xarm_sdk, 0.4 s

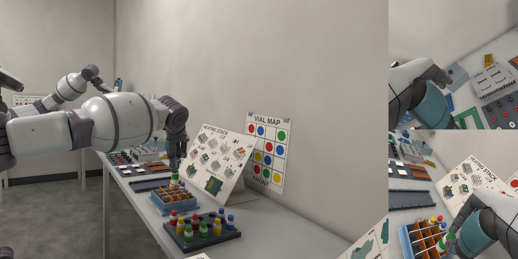R 716 -492 175, 7 10 -99, 77 63 12, 3, tips 21 40 153, 24 73 155, 9 55 79. L 716 339 287, 0 0 -100, -100 0 0, 119, tips 22 14 152, 30 -130 154, 6 -130 154. Base. Camera 268 -1270 458, 55 82 -16, 84 -55 5
right.set_servo_cartesian([716.3, -491.7, 174.6, 172.9, -2.0, 129.4])
right.set_gripper_position(24)
right.move_thumb(21.1, 40.1, 153.0)
right.move_index(24.4, 72.7, 154.9)
right.move_middle(9.0, 55.0, 79.4)
left.set_servo_cartesian([715.6, 338.7, 287.4, 179.9, 0.0, -90.0])
left.set_gripper_position(850)
left.move_thumb(21.5, 13.7, 151.9)
left.move_index(29.9, -129.6, 153.6)
left.move_middle(5.8, -130.1, 154.5)
base.move(0.0, 0.0, 0.0)

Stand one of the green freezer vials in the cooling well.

right.set_servo_cartesian([725.0, -413.2, 157.9, 172.9, -2.1, 129.4])
right.set_gripper_position(0)
right.move_thumb(22.3, 51.5, 150.1)
right.move_index(26.0, 61.8, 151.6)
right.move_middle(9.0, 54.7, 79.5)
left.set_servo_cartesian([715.5, 338.7, 287.3, 179.9, 0.0, -90.0])
base.move(-0.1, -0.2, 0.0)
